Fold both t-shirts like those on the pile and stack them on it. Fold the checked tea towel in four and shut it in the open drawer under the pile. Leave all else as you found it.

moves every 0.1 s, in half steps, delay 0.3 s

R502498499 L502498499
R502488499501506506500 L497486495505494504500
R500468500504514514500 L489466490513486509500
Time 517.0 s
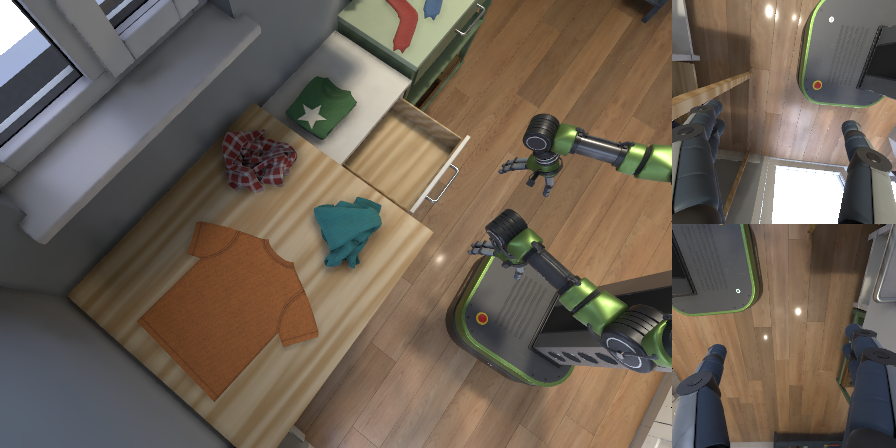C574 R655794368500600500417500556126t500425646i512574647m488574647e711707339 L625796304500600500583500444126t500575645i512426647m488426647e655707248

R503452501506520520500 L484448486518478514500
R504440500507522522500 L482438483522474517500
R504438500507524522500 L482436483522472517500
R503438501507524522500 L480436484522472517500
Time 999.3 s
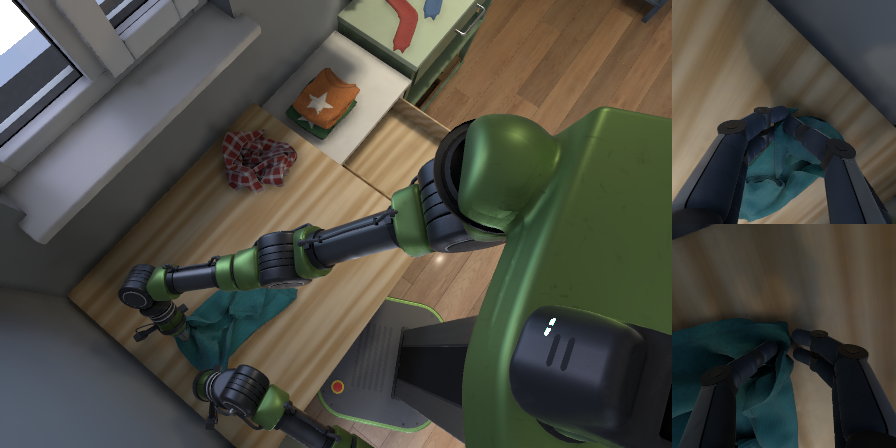C574 R402784260484599494437495577013t500486644i512516645m488516645e480698285 L436768224488599494401488511000t500507645i512496646m488495647e533726179

R507500496t500504501i500495500m500495500
Rt500504500i500495500m500495500
Rt500504500i500495500m500495500
Rt500505500i500495500m500495500
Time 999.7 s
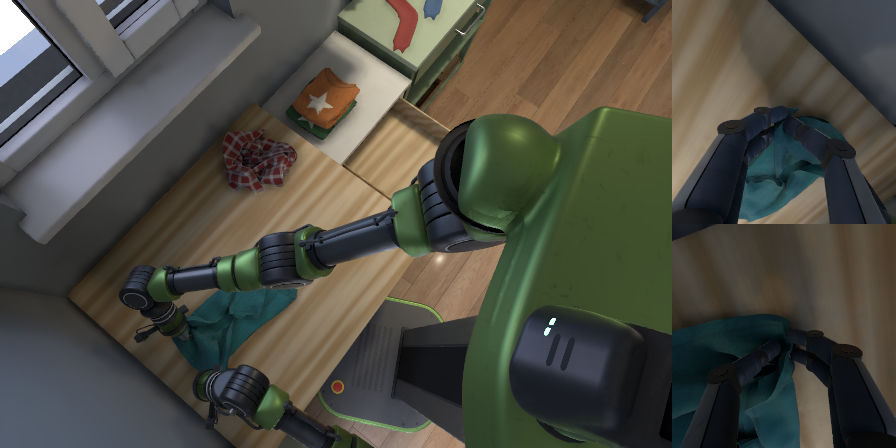C574 R403784259484599494437495577007t500489645i512513647m488513647e481698285 L436768224488599494401488511000t500507645i512496646m488495647e533726179

R503500501i500495500m500494500
Rt500505500i500494500m500494500
Rt500500499i500493499m500493499
Rt500508497i500493497m500492497
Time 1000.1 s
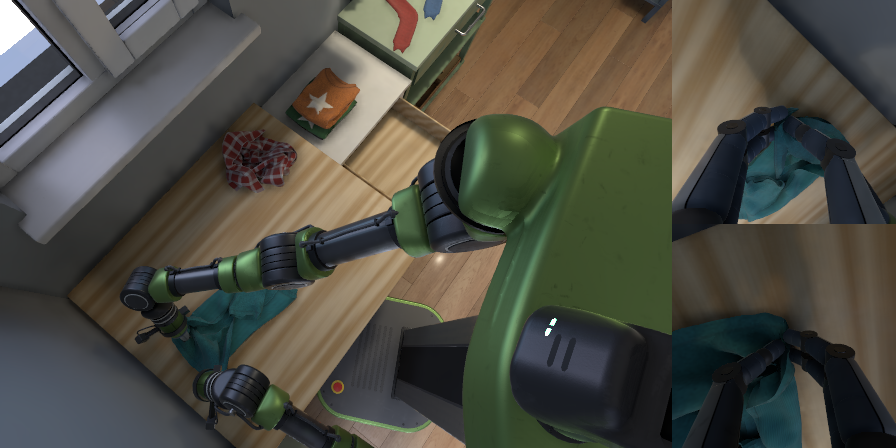C574 R403784259484599494436495577000t500493645i512507647m488508647e482699285 L437768224488599494401488511000t500507645i512496646m488495647e533726179

Rt500518490i500485492m500484492
Rt500527484i500479488m500479488
Rt500528483i500478488m500477487
hold
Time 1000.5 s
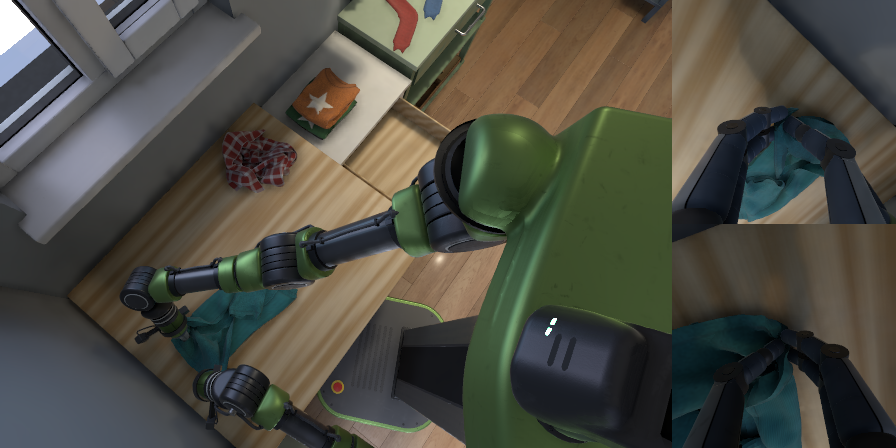C574 R403784259484599493437495577000t500492646i512505648m488506648e482699285 L437768224488599494401488511000t500507645i512496646m488495647e533726179

Rm500478488
hold
R503498501
R503494501499500503500
R501488502
R501486502499502506500
R499482503499502506500
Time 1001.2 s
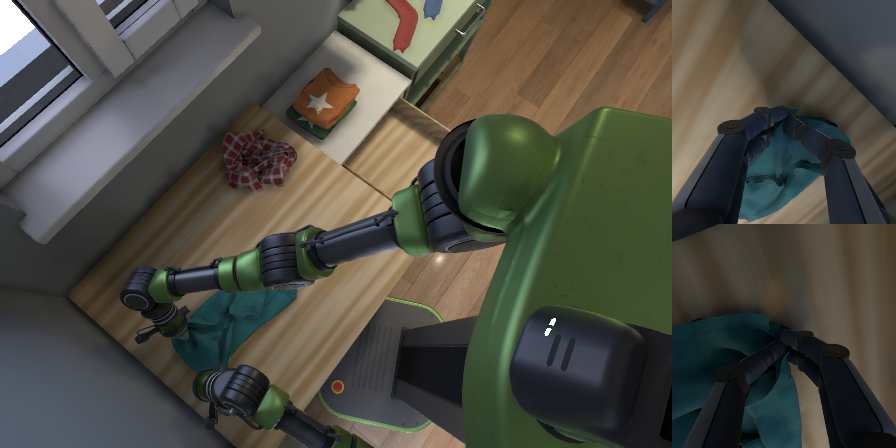C574 R403784259484599494437495577000t500494645i512504647m488505647e482699285 L436768224488599494401488511000t500507645i512496646m488495647e533726179

R501484502500502507500
R501484502500502507500
R500484500499502506500
R501486502499502506500
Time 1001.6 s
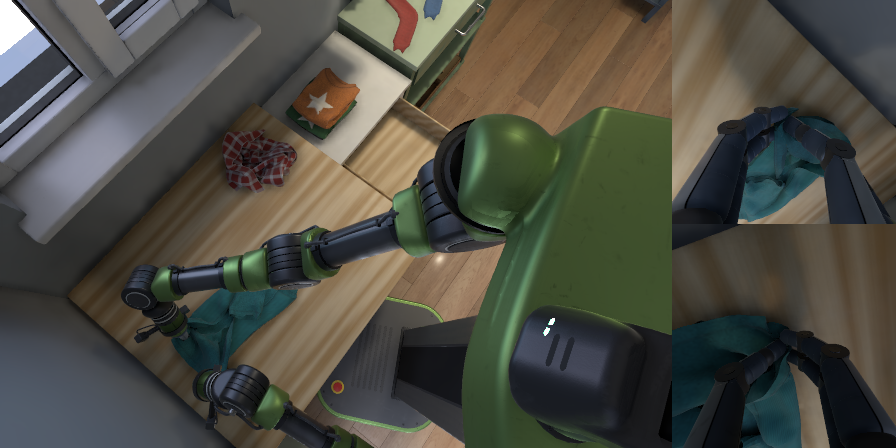C574 R403782259482598493437494578000t500494645i512504647m488505647e485702285 L436768224488599494401488511000t500507645i512496646m488495647e533726179

R498484501499502506500
R501486502499504506500
R501484502499502506500
R499484503499502506500
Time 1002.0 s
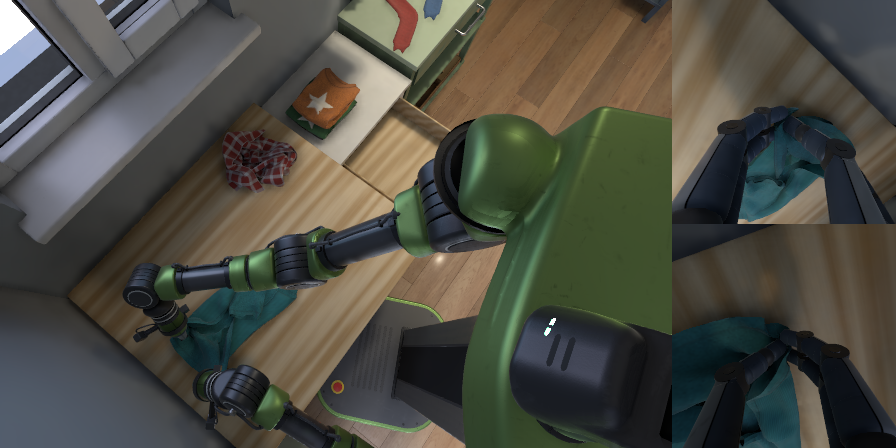C574 R402780259478597493439492578000t500494645i512504647m488505647e488704286 L437768224488599494401488511000t500507645i512496646m488495647e533726179

R498484501499502506500
R498486501498502504500
R498486501498502504500
R498484501498502504500
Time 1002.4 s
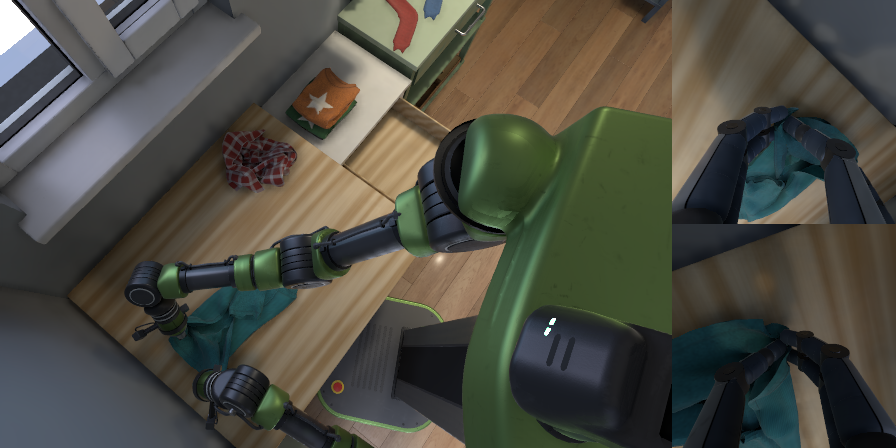C574 R402777260475596493440490579000t500494645i512504647m488505647e490707286 L437768224488599494401488511000t500507645i512496646m488495647e533726179

R498484501499502506500
R499484503499502506500
R499486503
R498486501498502504500
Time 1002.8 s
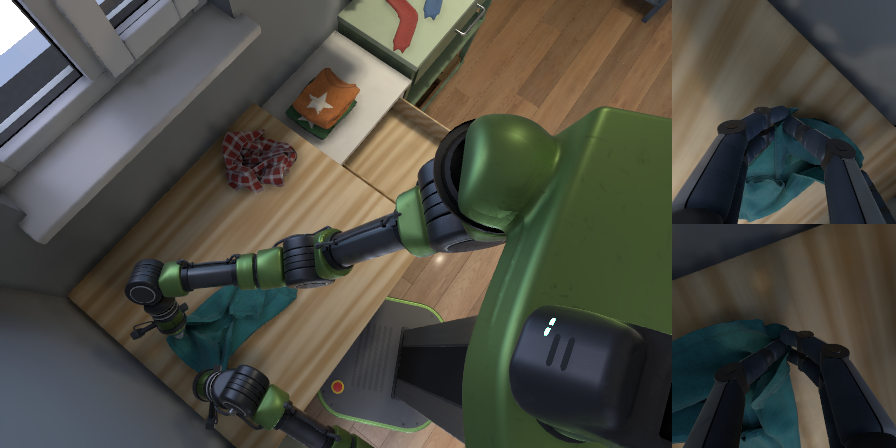C574 R401775260472596492441490580000t500494645i512504647m488505647e492708287 L436768224488599494401488511000t500507645i512496646m488495647e533726179

R497486502498502504500
R497486502498502504500
R497486502498502504500
hold
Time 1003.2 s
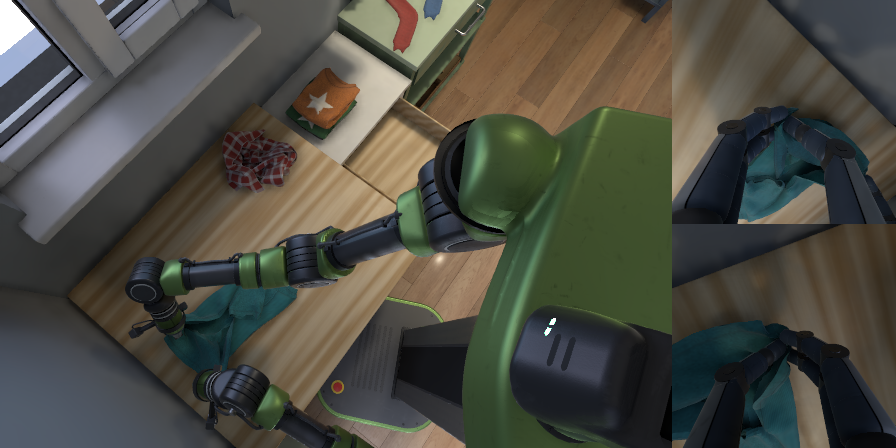C574 R401772260470595491442489581000t500494645i512504647m488505647e493709287 L436768224488599494401488511000t500507645i512496646m488495647e533726179

hold
R501498502501500502500
hold
hold
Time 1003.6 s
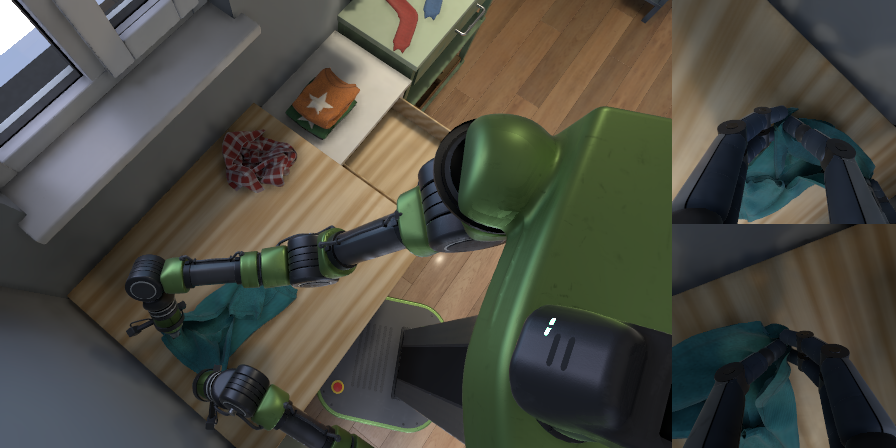C574 R400771260468594490443489582000t500494645i512504647m488505647e494709287 L436768224488599494401488511000t500507645i512496646m488495647e533726179

R502498499
R503498501 L500498500
R502494503500502500500 L498494501
R501490506498504501500 L498492504
R503488508 L498490504
R504488510498504501500 L498490504498502501500
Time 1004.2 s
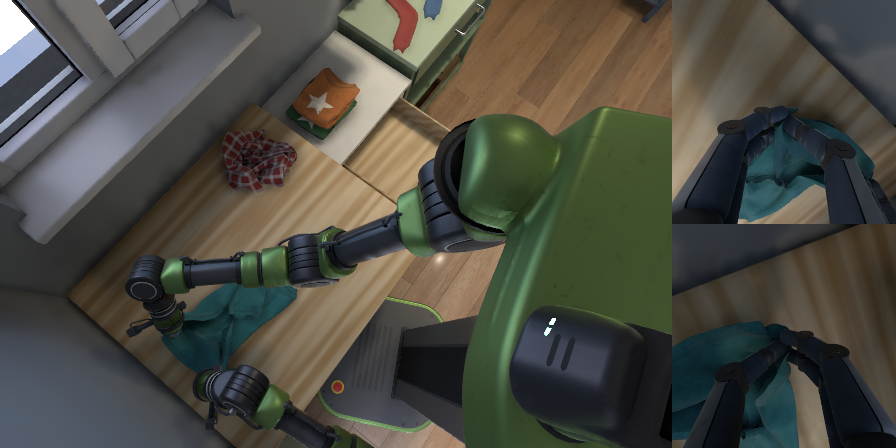C574 R400770260467594491443488582000t500494645i512504647m488505647e494710287 L436768224488599494401488511000t500507645i512496646m488495647e533726179

R504488510498504501500 L496490505
R504488510498506501500 L496490505
R503486508 L496490505
R503488508497504499500 L498490504499500503500
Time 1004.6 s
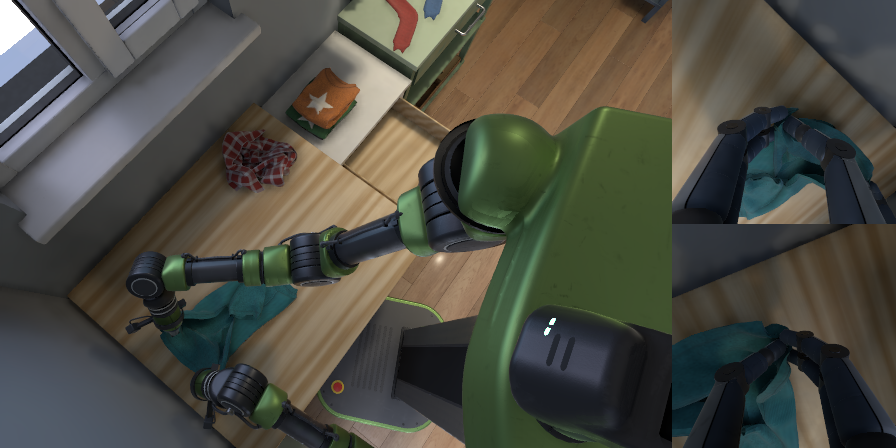C574 R400769262467594491445489583000t500494645i512504647m488505647e495710288 L436766225487599494401488512000t500507645i512496646m488495647e532726179

R501486509498504501500 L498490504
R502488511498506501500 L496490505
R502488511498506501500 L496490505500502500500
R502488511 L496490505
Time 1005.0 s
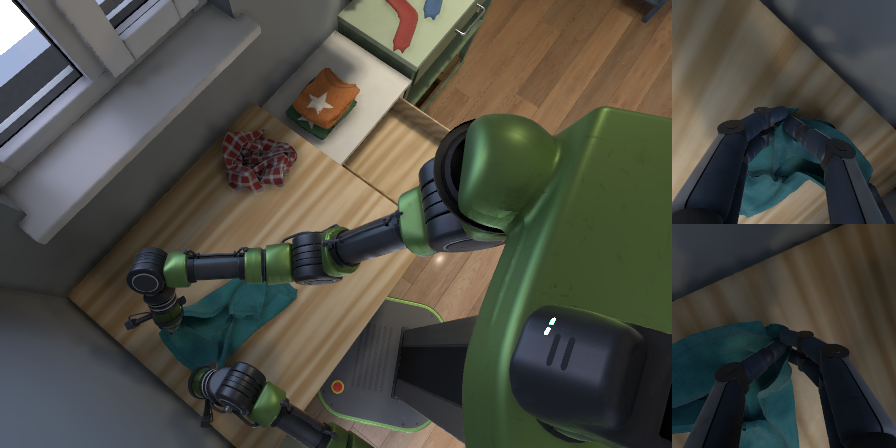C574 R400767263466594491448490585000t500494645i512504647m488505647e496711289 L435765225487599494402487512000t500507645i512496646m488495647e531727180

R502488511498504501500 L496490505498502501500
R505490511498504501500 L496490505
R505490511498506501500 L496492505
R503490512498506501500 L496492505
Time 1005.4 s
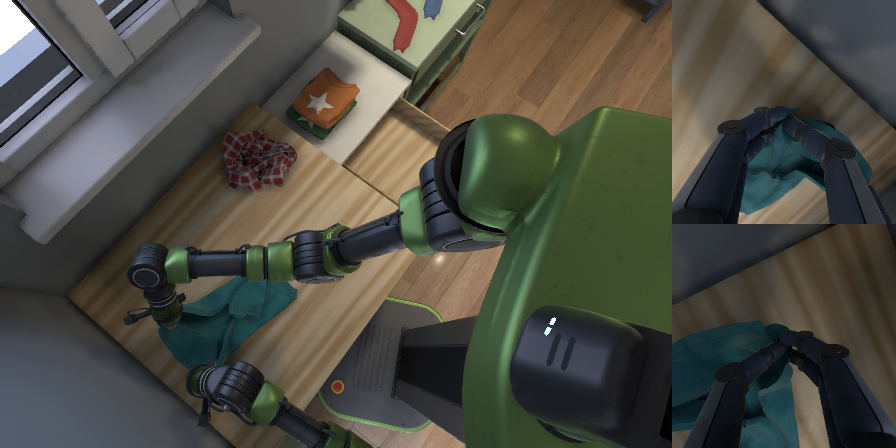C574 R400765265466593491450490586000t500494645i512504647m488505647e497711289 L434763226486599494402487513000t500507645i512496646m488495647e530727181

R502490511498506501500 L494492506
R502490511498504501500 L494492506499502503500
R502490511498504501500 L494492506
R503490512498506501500 L496492505
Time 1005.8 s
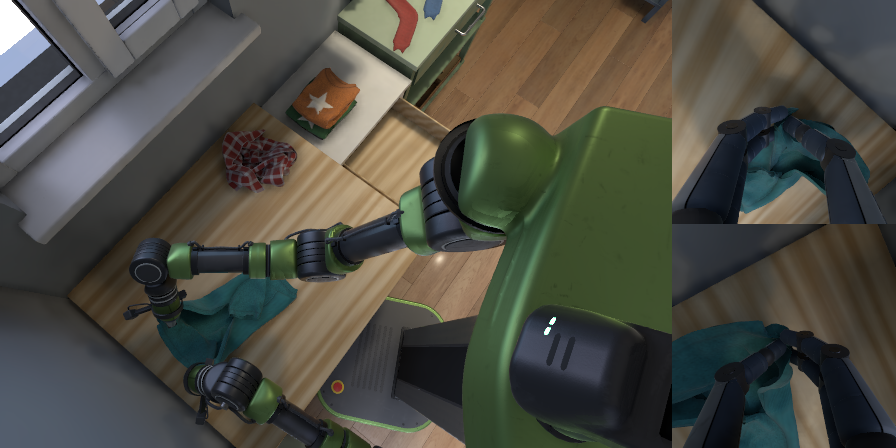C574 R400763267465593491453491588000t500494645i512504647m488505647e498712290 L433762227486599493402487514000t500507645i512496646m488495647e529727182

R503490512498506501500 L494492506
R503490512498506501500 L494492506498502501500
R503492512498506501500 L494492506
R503492512497506499500 L494494506
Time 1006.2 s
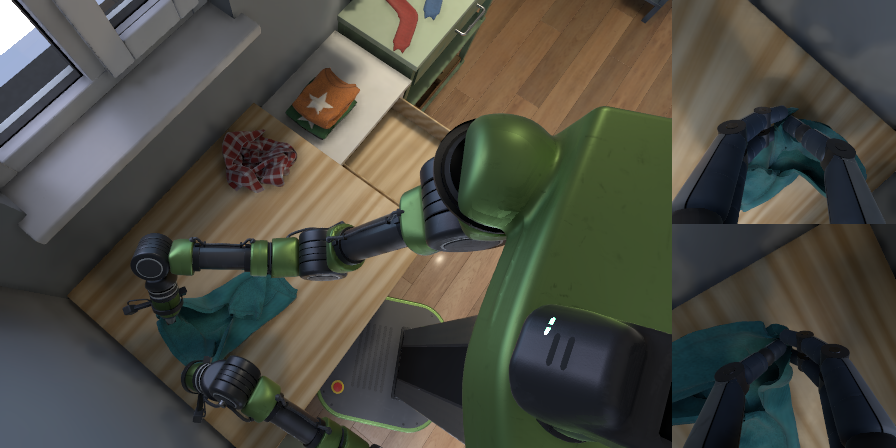C574 R400762269464593491456492589000t500494645i512504647m488505647e499713291 L431761228485599493402486515000t500507645i512496646m488495647e528727182

R503492512497506499500 L494494506499502503500
R503492512498506501500 L494494506
R505492511498506501500 L494492506
R505492511498508501500 L494492506498502501500
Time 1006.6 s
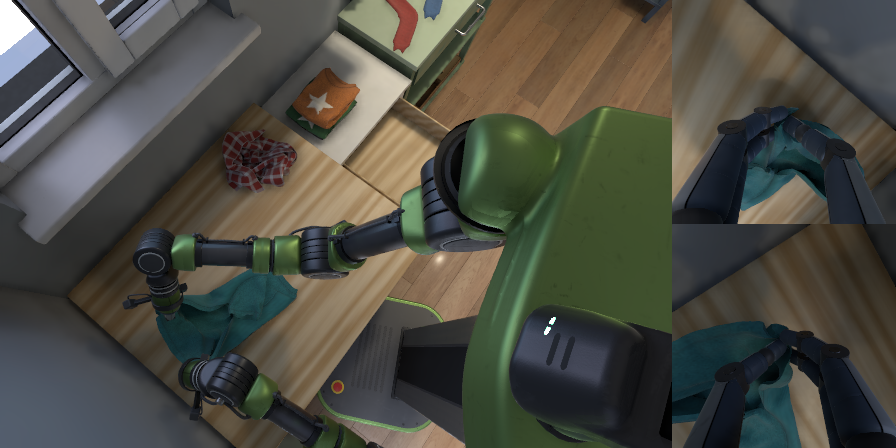C574 R400761271464593491459492591000t500494645i512504647m488505647e500714292 L430760229484598492402486515000t500507645i512496646m488495647e526727183

R503492512 L494494506
R503492512499506498500 L494494506498502501500
R504492514499506498500 L494494506499502503500
R503492512499508498500 L495494508
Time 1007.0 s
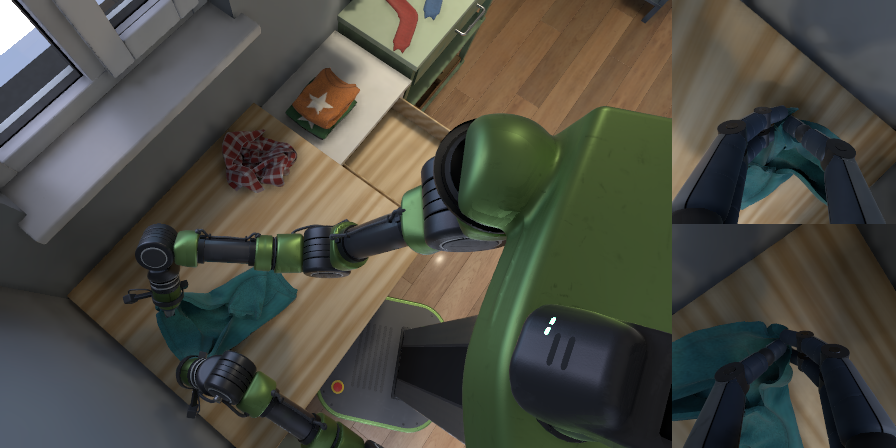C574 R401759273463593492463494593000t500494645i512504647m488505647e501714293 L428759230483598492403484517000t500507645i512496646m488495647e525727184

R504494514498508501500 L495494508
R503494512498506501500 L495494508498502501500
R504494514498506501500 L494494506
R504494514500506500500 L494496506498502501500
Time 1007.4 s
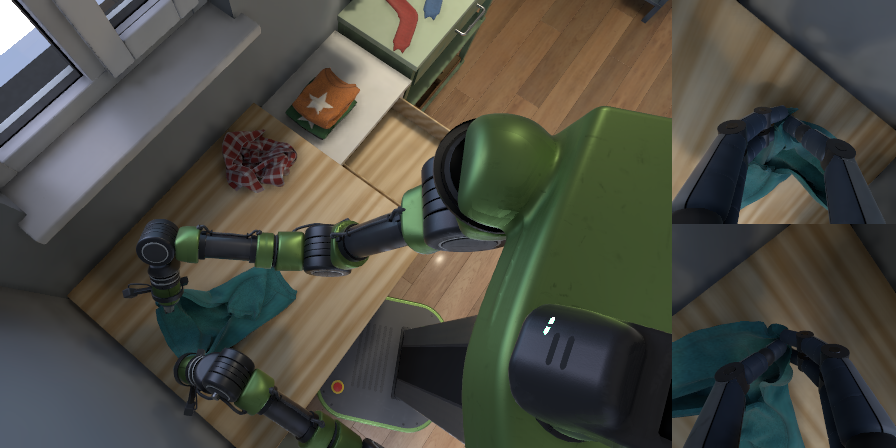C574 R401758276464593492467495594000t500494645i512504647m488505647e502714293 L427758232482598491403484518000t500507645i512496646m488495647e524727185

R504494514500506500500 L494496506499502503500
R503494512500506500500 L495496508
R503494512497506499500 L495496508
R505494511497506499500 L495494508498502501500
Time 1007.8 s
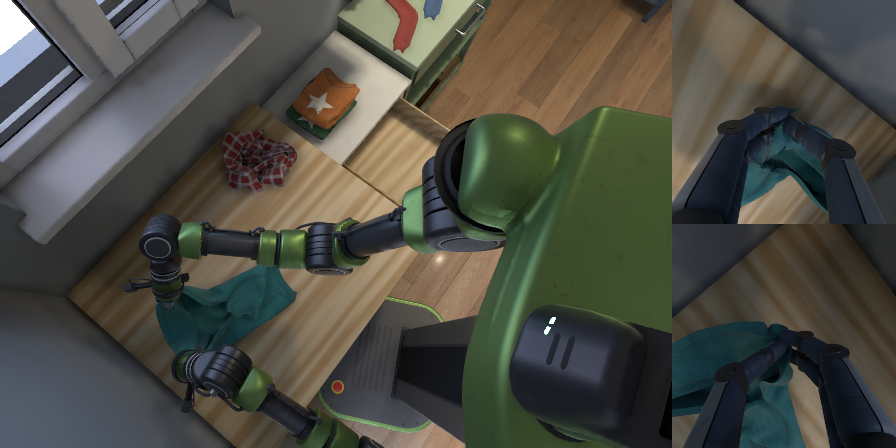C574 R401758278463593493470495595000t500494645i512504647m488505647e503715294 L426757233481598491403483519000t500507645i512496646m488495647e522727186

R504496514497506499500 L494496506
R504496514500506500500 L493496507499502503500
R504496514500508500500 L493496507
R503494512 L494496509499502503500
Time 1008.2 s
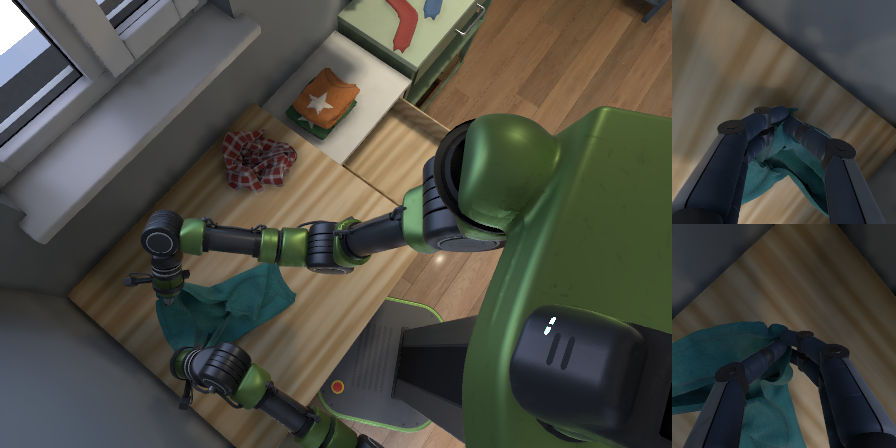C574 R402757280463593493474497596000t500495645i512504647m488505647e503715295 L425757234480598490404482520000t500506645i512496646m488495647e521727187

R503496512498506501500 L495496508
R504496514497506499500 L495498508498502501500
R504498514497508499500 L495498508
R505496511 L495498508
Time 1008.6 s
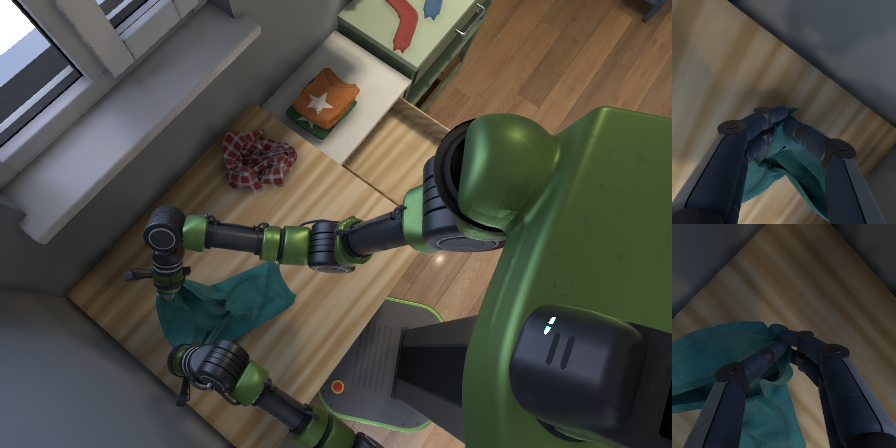C574 R402756283463593494477497597000t500495645i512504647m488505647e504716296 L423756235479597490404481521000t500506645i512496646m488495647e520727188

hold
R502498503
hold
L502498499
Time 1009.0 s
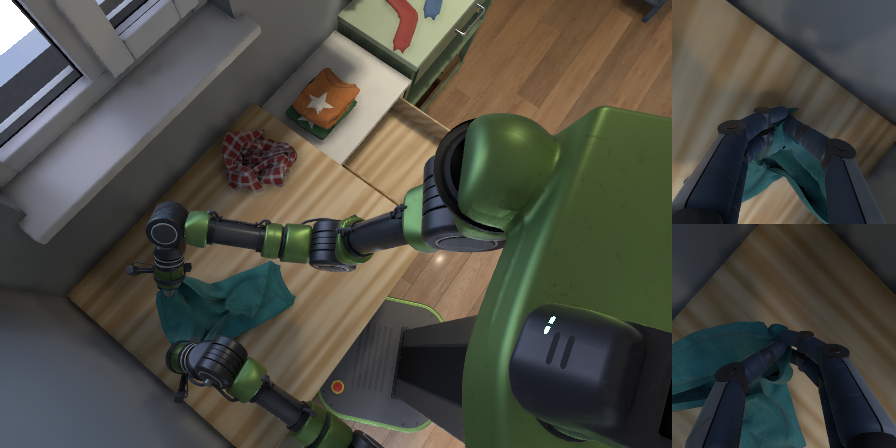C574 R402756285463593495481498598000t500495645i512504647m488504647e505716296 L422756237479597490404481522000t500506645i512496646m488495647e519726189

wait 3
B506500500
B518500500
B529500500
B533500500
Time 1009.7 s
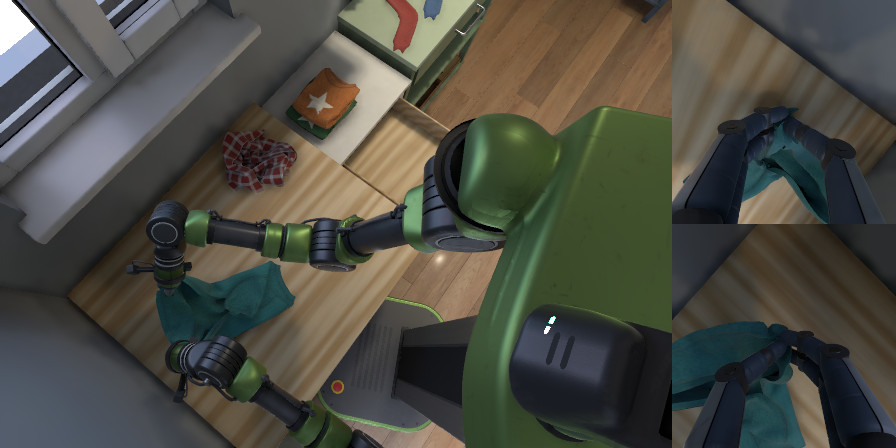C574 R402756286463593495481498598000t500495645i512504647m488504647e505716297 L422756237479597490404481522000t500506645i512496646m488495647e518726189

B528500500
B515500500
hold
hold
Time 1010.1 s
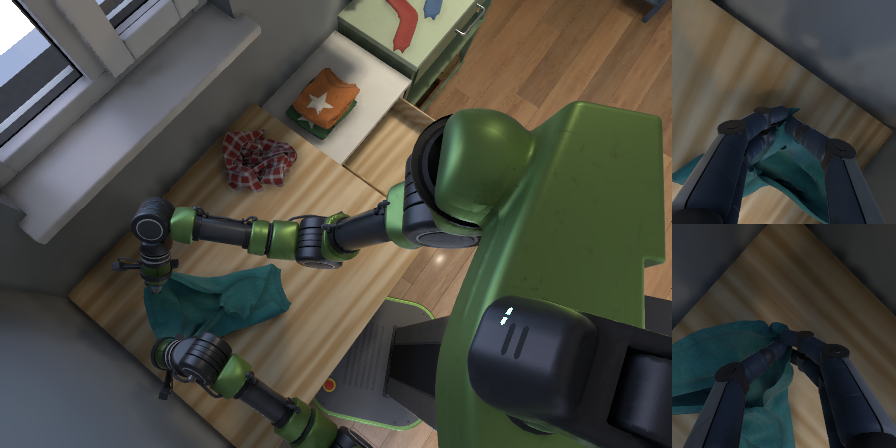C574 R393756288463593495481498598000t500495645i512504647m488504647e495716299 L412756239478597490404481522000t500506645i512496646m488495647e508726191

hold
hold
hold
hold
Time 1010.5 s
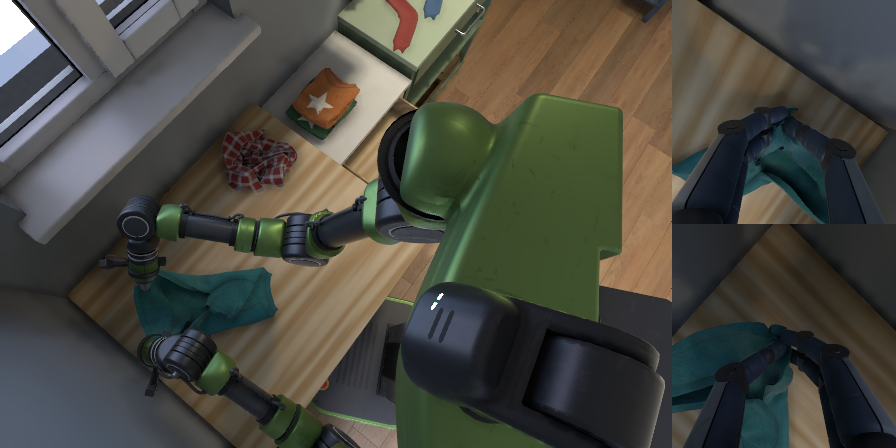C574 R389756288463593495481498598000t500495645i512504647m488504647e492717299 L409756240479597490404481522000t500506645i512496646m488495647e505727191

hold
hold
hold
hold
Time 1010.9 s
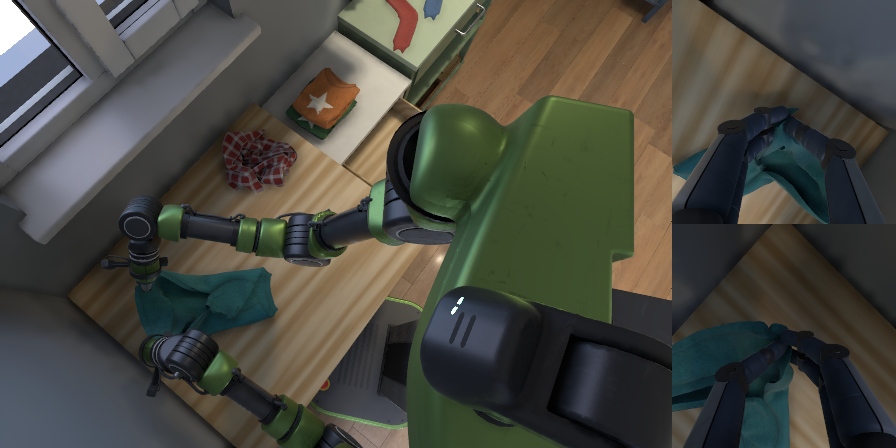C574 R388757289463593495481498598000t500495645i512504647m488504647e491716299 L408756240479597490404481522000t500506645i512496646m488495647e505726192

hold
hold
hold
hold
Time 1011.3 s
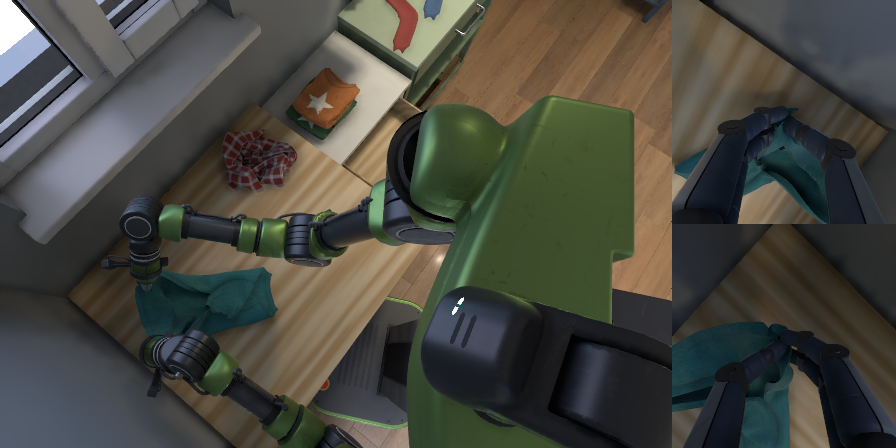C574 R389756288463593495481498598000t500495645i512504647m488504647e492716299 L409756240479597490404481522000t500506645i512496646m488495647e505726192

hold
R505498504 L501498502
R505500508 L497498507
R506500513500502500500 L492500510498500501500
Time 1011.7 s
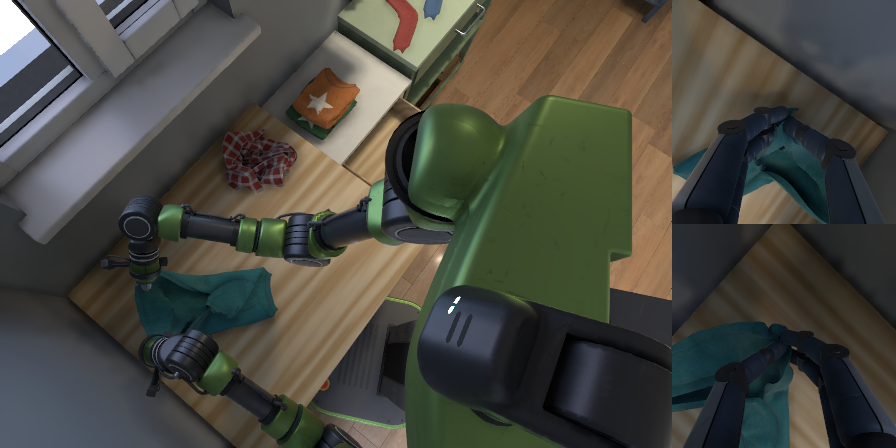C574 R389756288463593495481498598000t500495645i512504647m488504647e492716299 L408756240479597490404481522000t500506645i512496646m488495647e505726192

R506500513499502503500 L492500510
R506500513 L492500510499502503500
R505500511499502503500 L494498509499502503500
R503498512 L494498509
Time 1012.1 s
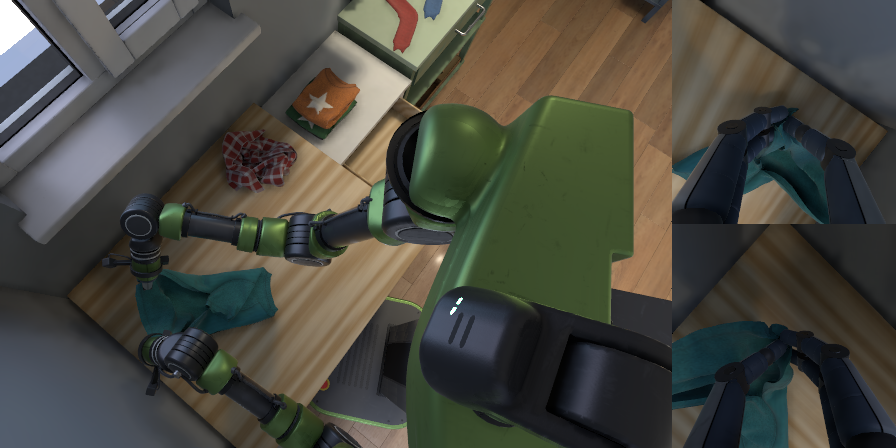C574 R389756289463593495481498598000t500495645i512504647m488504647e492716300 L408756240479597490404481522000t500506645i512496646m488495647e504726193

R504500514 L493500507499500503500
R504500514500502500500 L491500508499500503500
R504502514 L491500508
R504500514501502502500 L492500510498502501500
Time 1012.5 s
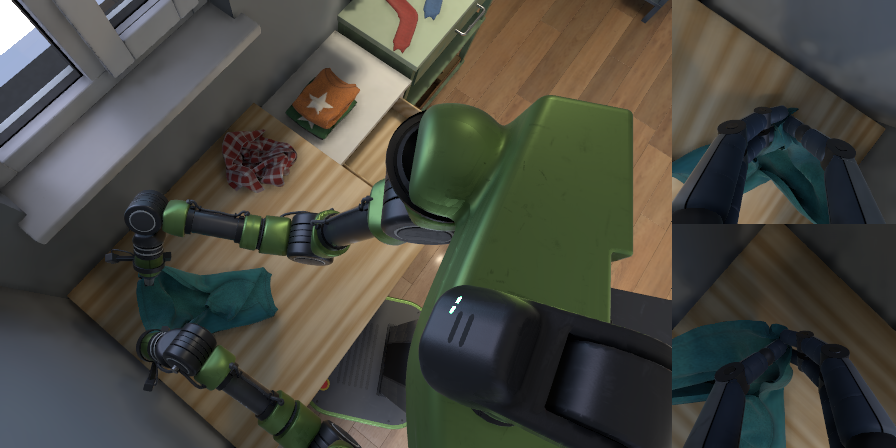C574 R390756292462592495482498598000t500495645i512504647m488504647e493717300 L406756242477597489405480523000t500506645i512496646m488495647e503726194

R506500513501502502500 L492502510498502501500
R506500513 L492502510
R505502511499502503500 L491500508499500503500
R503502512 L491500508499500503500
